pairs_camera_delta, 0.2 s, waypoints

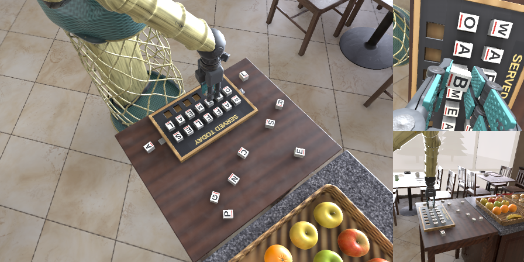R 50 -143 987, 4 47 88, 47 77 -43, 29. Base. Camera 1768, -4 -46 -89

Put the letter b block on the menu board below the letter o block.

position x=+12 y=-39 z=+29 rotation rx=+0.1 ry=-1.9 rz=-3.8 grip=-9 | base forward=+0 left=+0 turn_left=+0.0
